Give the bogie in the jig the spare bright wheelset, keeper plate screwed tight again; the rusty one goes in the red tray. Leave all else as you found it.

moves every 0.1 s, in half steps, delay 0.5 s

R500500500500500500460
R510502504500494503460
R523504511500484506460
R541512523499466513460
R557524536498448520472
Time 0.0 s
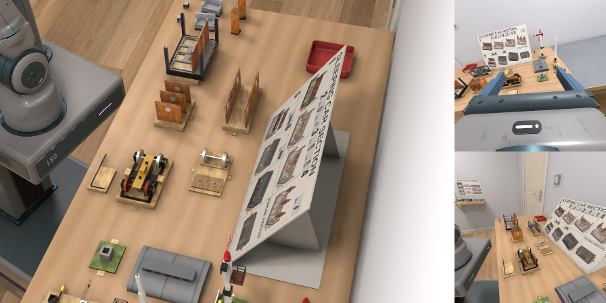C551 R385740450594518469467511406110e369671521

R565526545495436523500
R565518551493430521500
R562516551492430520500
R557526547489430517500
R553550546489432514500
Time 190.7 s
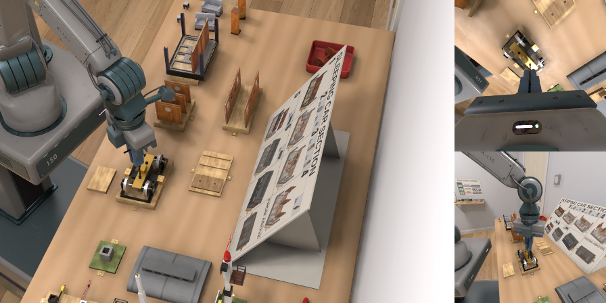C551 R451774465501600500576499436002e390672514

R500500500497382500500
R500500500497382500500
R500500500500380500500
R501500499500380500500
R500500500500382500500e491500489
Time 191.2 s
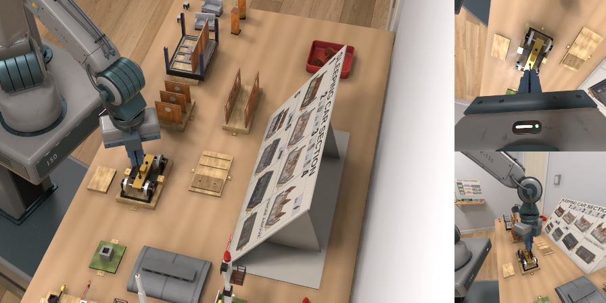C551 R451774465501600501591498541002e389673512

R499498501500382500500
R499500499500382500500
R501500501499380499500
R500500503499380499500
R497500500499382501500
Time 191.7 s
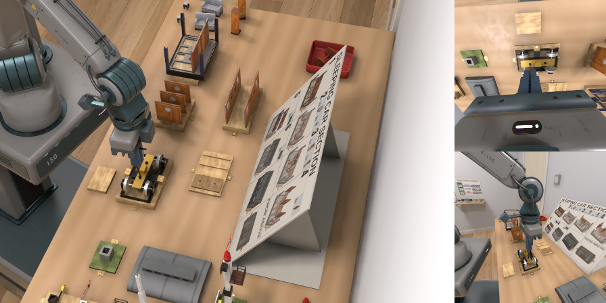C551 R451774465501600501502499600002e388673511

R499500499499382501500e490504485
R500500500500380500500
R499502499500380500500
R500504500500390500500
R500502500501432499500
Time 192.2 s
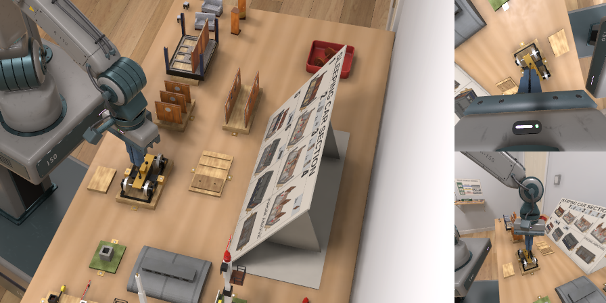C551 R451774465501600501411500546002e387673509

R500500500501476499500
hold
hold
R500500500500500500500
hold
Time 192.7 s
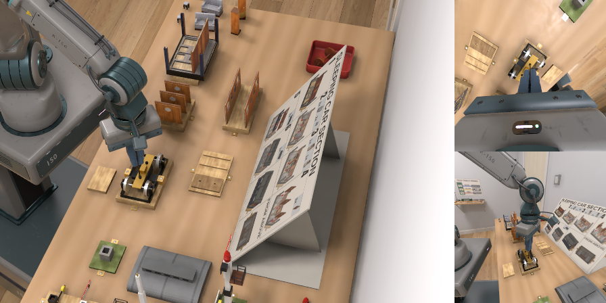C551 R451774465501600501418501443002e384674505

R501504501
R501508501
R500506500
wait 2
R500502500500548500500
R500502500500600500500
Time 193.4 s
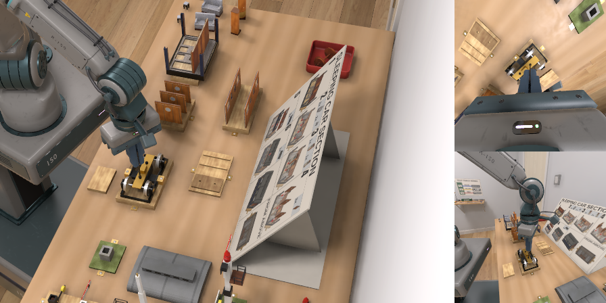C551 R451775465501600501419501442002e384674504

R501502501500618500500
R501502501500620500500
R501502501501620501500
R500502500503620500500
R500502500501620499500
